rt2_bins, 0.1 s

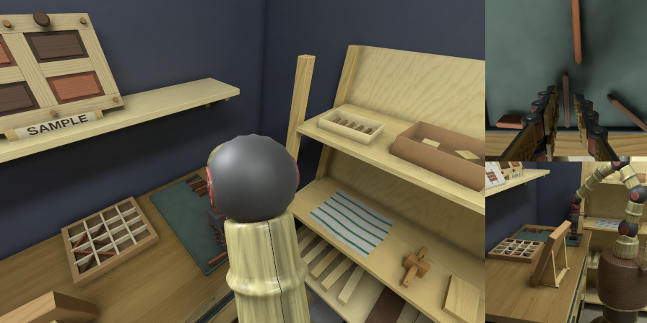R 316 -301 40, 0 1 -100, -31 -95 0, 20. Base. Camera 15 111 771, 39 -71 -59, -88 -48 0

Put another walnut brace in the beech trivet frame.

0 128 128 128 128 128 126 254 128 128 128
